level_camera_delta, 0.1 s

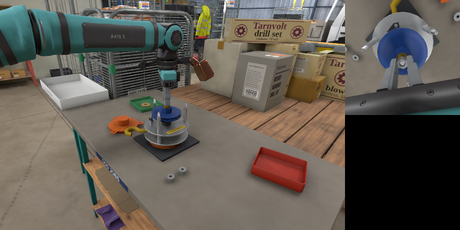R -16 277 694, 0 100 0, -19 0 98, 17. Base. Camera 454, 1 43 90, 100 -2 0

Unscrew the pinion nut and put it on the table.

R500498500501436499492 B500500500
